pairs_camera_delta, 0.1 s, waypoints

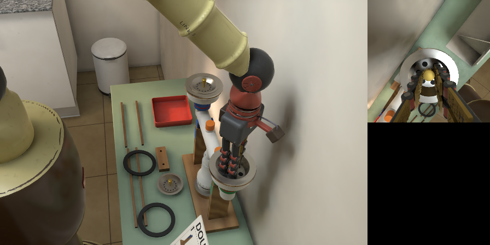R 116 100 867, -3 70 71, -64 53 -55, 24. Camera 1011, 2 -70 -71

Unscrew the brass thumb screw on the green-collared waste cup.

position x=+0 y=+0 z=+0 rotation rx=+0.0 ry=+0.3 rz=+0.4 grip=+7
